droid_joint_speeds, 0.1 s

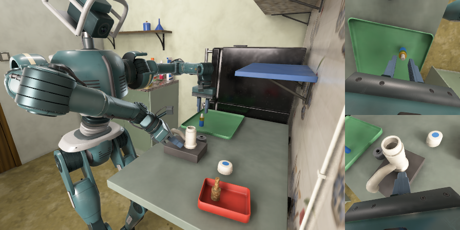R joints 98 10 -117 118 -150 47 -93, 385 120 950, 44 58 -68, 80 -60 1, 0. L joints 120 96 -117 124 -90 95 125, 311 410 994, 0 0 -100, -100 -10 0, 30. Torso joints 417. Base. Camera 756 -373 1308, -59 72 -36, 77 64 0

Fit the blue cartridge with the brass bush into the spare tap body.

[0.00, 0.00, 0.00, 0.00, 0.00, 0.00, 0.00, 1.00, -0.15, 0.03, -0.10, 0.01, -0.14, -0.21, -0.02, 0.72, 0.000, 0.000, 0.000, 0.00]
